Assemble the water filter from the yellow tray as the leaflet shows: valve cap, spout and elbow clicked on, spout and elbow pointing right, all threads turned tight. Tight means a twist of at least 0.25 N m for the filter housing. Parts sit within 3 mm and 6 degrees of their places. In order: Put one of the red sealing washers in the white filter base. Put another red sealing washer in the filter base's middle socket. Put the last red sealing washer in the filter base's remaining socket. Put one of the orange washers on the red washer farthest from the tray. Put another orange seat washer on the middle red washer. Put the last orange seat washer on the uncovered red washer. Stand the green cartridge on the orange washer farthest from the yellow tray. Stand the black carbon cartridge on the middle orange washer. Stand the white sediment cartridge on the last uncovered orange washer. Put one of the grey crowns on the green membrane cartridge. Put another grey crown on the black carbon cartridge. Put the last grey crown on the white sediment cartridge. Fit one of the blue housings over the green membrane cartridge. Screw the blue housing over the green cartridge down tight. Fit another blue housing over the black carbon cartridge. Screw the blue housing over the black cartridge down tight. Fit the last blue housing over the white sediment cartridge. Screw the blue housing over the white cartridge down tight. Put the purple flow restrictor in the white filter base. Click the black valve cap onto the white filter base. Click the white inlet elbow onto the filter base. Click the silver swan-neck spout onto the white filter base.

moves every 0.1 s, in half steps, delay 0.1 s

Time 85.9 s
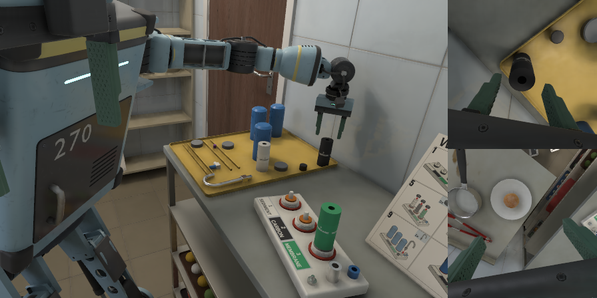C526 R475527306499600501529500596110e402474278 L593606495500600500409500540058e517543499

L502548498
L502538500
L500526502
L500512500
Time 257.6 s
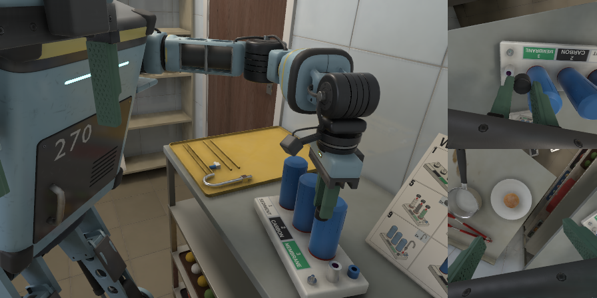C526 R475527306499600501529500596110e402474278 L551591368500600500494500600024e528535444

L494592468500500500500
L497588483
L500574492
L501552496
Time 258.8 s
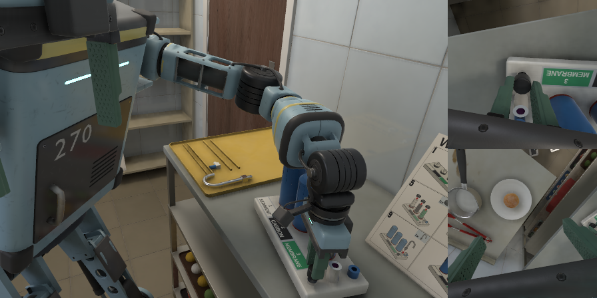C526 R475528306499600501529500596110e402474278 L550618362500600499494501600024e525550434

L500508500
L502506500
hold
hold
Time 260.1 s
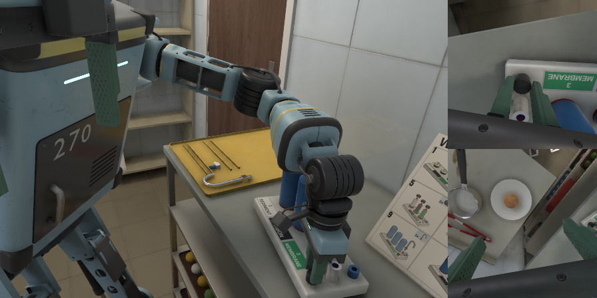C526 R474528306499600501529500596110e402474278 L550620362500600499494501600024e524551434

L502496500
L502494500
hold
hold
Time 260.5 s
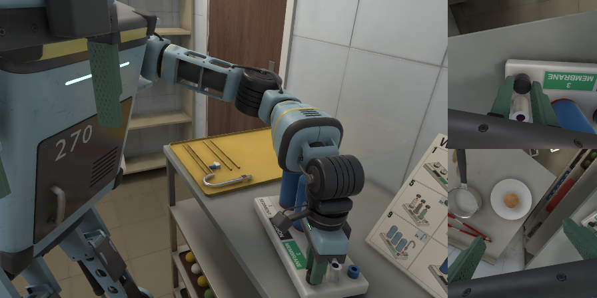C526 R475528306499600501529500596110e402474278 L550620362500600499494501600024e525551434

hold
L502496500
L502498500500500500510
hold
L500500500
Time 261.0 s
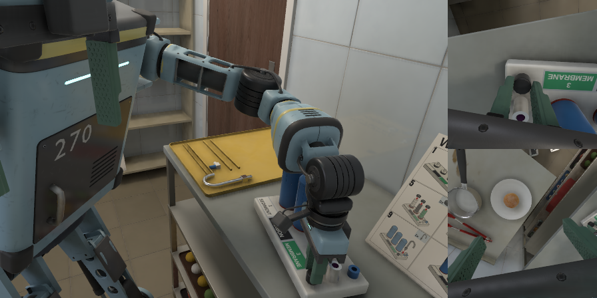C526 R475527306499600501529500596110e402474278 L550620362500600499494501600031e524551434

hold
hold
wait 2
L500482500
L497460504500500500516
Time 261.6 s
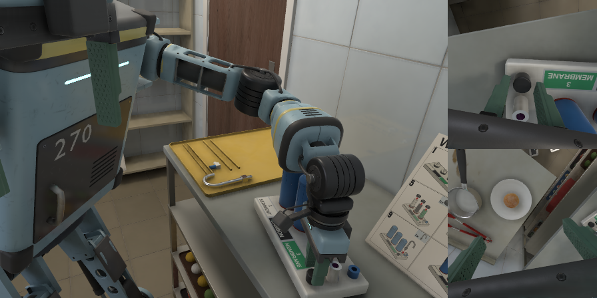C526 R475527306499600501529500596110e402474278 L550620362500600499494501600034e524551434

L492444521501506504500
L479442543500514508500
L470454567500520512500
L461472588501524516500
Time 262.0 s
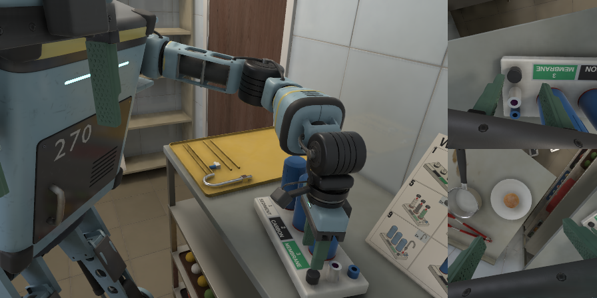C526 R475527306499600501529499596110e402474278 L548609366497600499499501600050e527546440

L458486595502528519500
L456496595504528519500
L455500597507528518500e496496579
L455500597507528518500e492494576
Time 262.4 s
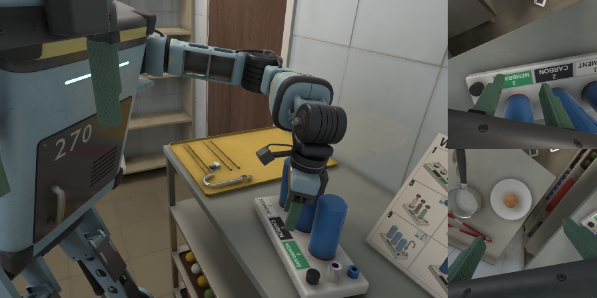C526 R475527306499600501529499596110e402474278 L539605386485599502519501598050e528545460

L455500599507528518500
L457502599506530520500
L459500600508530518500
L457502599511528517500
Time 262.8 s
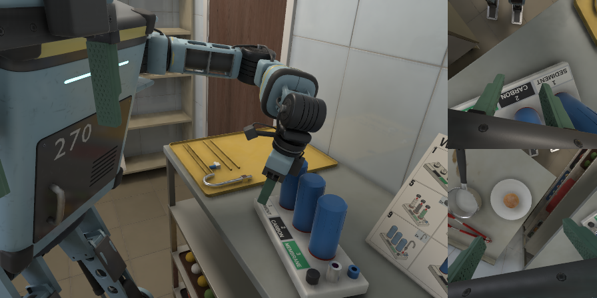C526 R475528306499600501529499596110e402474278 L529605408475596510540501592050e526544477

L457502599511528517500
L457500599511528517500
L458498602511528515500
L458498602513530515500e471490559
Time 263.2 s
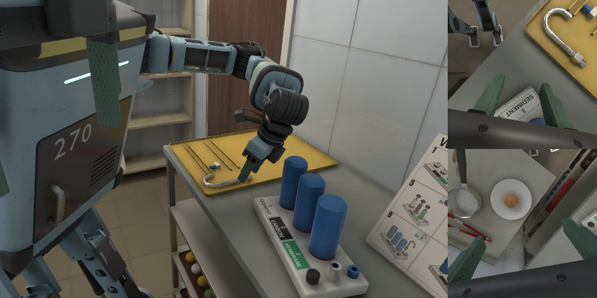C526 R475527306499600501529499596110e402474278 L520605429467592523558500581050e521544491

L458500602513530515500e470490555
L461500600514528513500e466490554
L461502600514528511500e465482550
L463504599514528511500e464480548
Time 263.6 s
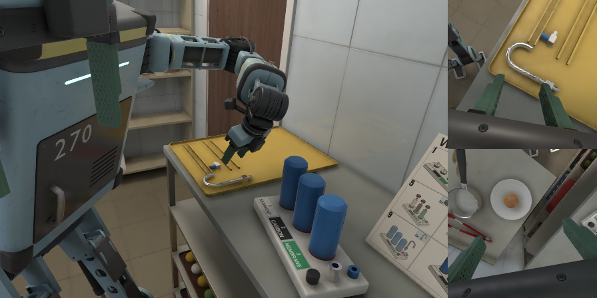C526 R475528306499600501529499596110e402474278 L511604452465586539575500567050e513542504

L463514599516528512500e464486546
L464524595516526510500e465494542
L471542582513522507500
L479554563511518504500
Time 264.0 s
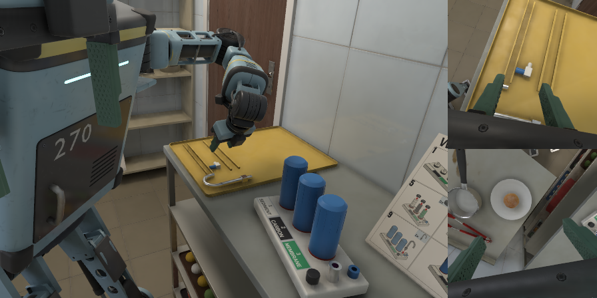C526 R475528306499600501529500596110e402474278 L502607473469578554587500549050e505539515

L486554536507512504500
L495544513
L500526502
hold
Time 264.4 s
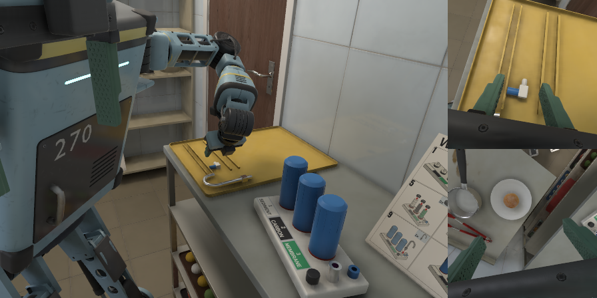C526 R475527306499600501529500596110e402474278 L499618482472574561591500541050e502543517

hold
hold
L498516500
L496532499
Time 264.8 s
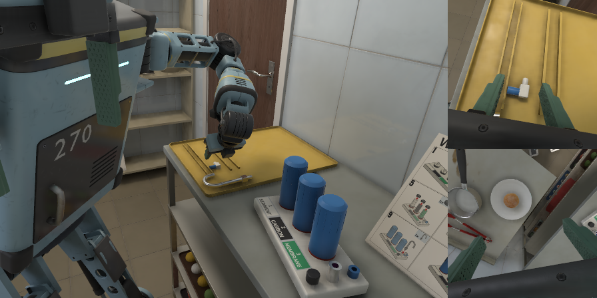C526 R475527306499600501529500596110e402474278 L499620482472574561591500541050e503544517

L498538500
L500536500
L500530500
L498520500
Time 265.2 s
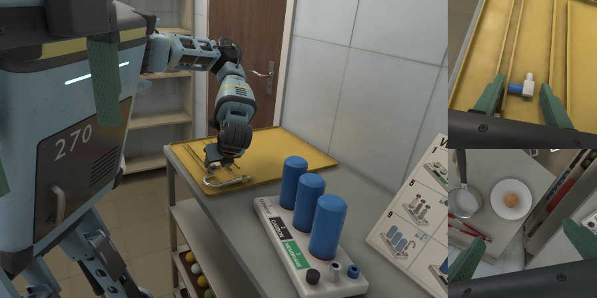C526 R475527306499600501529500596110e402474278 L499628482472574561591500541050e504547514

L500510500
L500504500
hold
L500500500500500500475
